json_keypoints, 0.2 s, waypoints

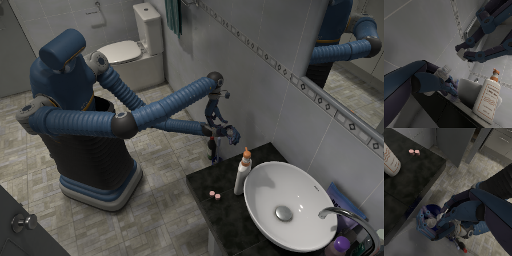R 907 126 864, 57 9 -82, -59 -65 -48, 19, tips 15 24 144, 24 58 143, 5 59 142, -9 35 58. L 969 88 784, 50 -85 16, -70 -50 -52, 0, tips 15 -35 144, 22 -52 141, 6 -46 140, -11 -46 137. Camera 1136 -853 1867, -27 64 -72, 94 35 -3
{"right": {"points": [838.7, 115.4, 962.5, 918.3, 139.0, 873.7, 895.1, 113.7, 854.8], "thumb": [14.8, 24.2, 144.4], "index": [23.6, 58.3, 142.6], "middle": [5.4, 58.5, 142.3], "ring": [-8.8, 35.5, 57.7]}, "left": {"points": [909.8, 190.3, 765.3, 962.2, 82.8, 779.1, 976.1, 92.8, 789.5], "thumb": [15.1, -34.8, 144.2], "index": [22.5, -51.6, 141.4], "middle": [6.0, -46.1, 140.5], "ring": [-11.2, -46.4, 137.0]}}

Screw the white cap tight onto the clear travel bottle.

{"right": {"points": [846.6, 116.2, 950.5, 922.1, 135.2, 858.3, 907.8, 119.5, 846.6], "thumb": [15.3, 34.9, 144.4], "index": [22.6, 53.0, 140.1], "middle": [6.1, 52.6, 139.5], "ring": [-8.8, 34.7, 58.1]}, "left": {"points": [910.5, 190.5, 764.4, 962.8, 82.9, 778.6, 976.7, 92.9, 788.9], "thumb": [15.2, -41.0, 143.5], "index": [21.6, -46.8, 139.7], "middle": [6.0, -46.2, 140.5], "ring": [-11.2, -46.0, 136.8]}}
